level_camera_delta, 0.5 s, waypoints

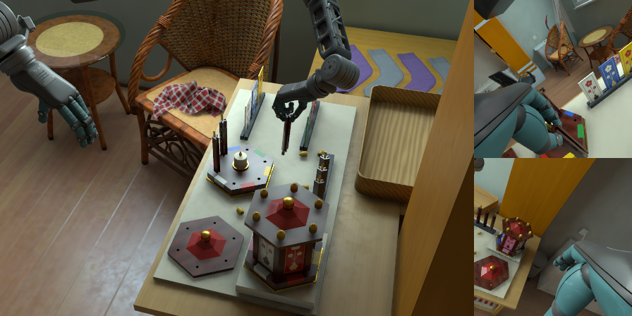R -330 678 820, 0 100 -1, 90 0 -43, 96, tips 15 -12 123, 21 106 124, 4 106 125, -13 107 122. L 135 952 1187, -10 99 4, 93 10 -34, 6, tips 15 -36 124, 24 -57 125, 7 -57 125, -10 -43 56. Base. Camera 1165, 0 68 73, 100 1 0

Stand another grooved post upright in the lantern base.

R500500500 L440500528501580500494t501490496i499505498m499505498r500501500 B500500500
